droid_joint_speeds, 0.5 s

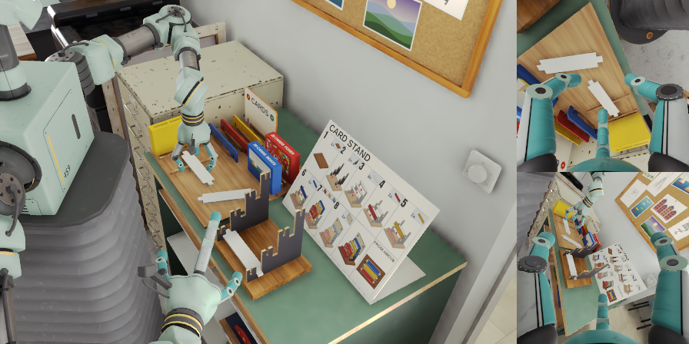R joints 23 55 -2 103 164 -93 44, 422 -251 366, 8 99 -11, 97 -5 26, 142, tips 0 -82 147, 71 41 147, -71 41 147. L joints 95 60 -112 138 107 -94 141, 322 270 151, -3 4 -100, -82 -57 1, 72, tips 0 44 146, 38 -22 147, -38 -22 146. Torso joints 450. Base. Camera 527 -797 1017, -2 76 -64, 100 3 1

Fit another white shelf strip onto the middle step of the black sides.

[0.01, 0.00, -0.01, -0.01, 0.00, 0.00, 0.00, 0.00, 0.000, 0.000, 0.000, 0.000, 0.000, 0.000, 0.000, 0.000, 0.000, -0.22, 0.55, -0.02, -0.28, -0.29, 0.19, -0.80, 0.49, 0.000, 0.000, 0.000, 0.000, 0.000, 0.000, 0.000, 0.000, 0.000, 0.000, 0.000, 0.000, 0.000]
